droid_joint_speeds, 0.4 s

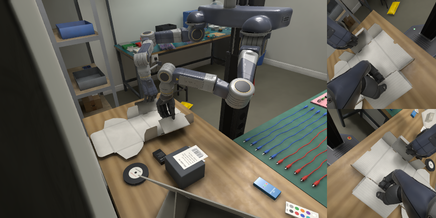R joints 29 85 -95 81 93 -77 -43, 484 -120 92, 2 -46 -89, -7 89 -46, 0, tips 16 39 125, 22 54 125, 4 52 125, -13 51 122, -28 56 110. L joints 28 69 -76 82 74 -93 -44, 483 118 93, 3 46 -89, 6 89 46, 0, tips 15 -36 123, 18 -51 125, 4 -50 124, -13 -48 123, -28 -52 110. Torso joints 541. Base. Camera 879 787 637, -39 -75 -54, -86 51 -7

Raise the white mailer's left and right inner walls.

[-0.08, 0.04, 0.02, 0.00, 0.00, -0.03, 0.08, 1.00, 0.000, 0.000, 0.000, 0.000, 0.000, 0.000, 0.000, 0.000, 0.000, 0.000, 0.000, 0.000, 0.003, 0.001, 0.001, -0.10, 0.07, 0.00, -0.01, 0.03, -0.02, 0.09, 1.00, 0.000, 0.000, 0.000, 0.000, 0.000, 0.000, 0.000, 0.000, 0.000, 0.000, 0.000, 0.000, 0.000, 0.000, 0.000, 0.000, 0.000, 0.000, 0.000]
